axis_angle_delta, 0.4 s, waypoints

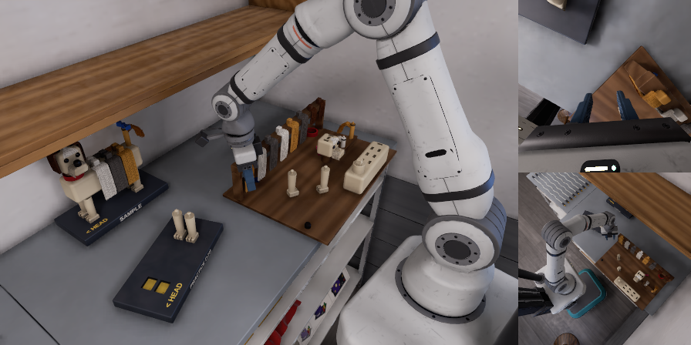R 529 70 128, -5 -12 -99, 84 -54 2, 42. Base. Camera -21 564 699, 58 -56 -60, -71 -71 -2

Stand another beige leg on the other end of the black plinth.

position: -2.2 -12.7 -0.8; rotation: -0.41 0.30 0.86 13.0; gripper: 4.3
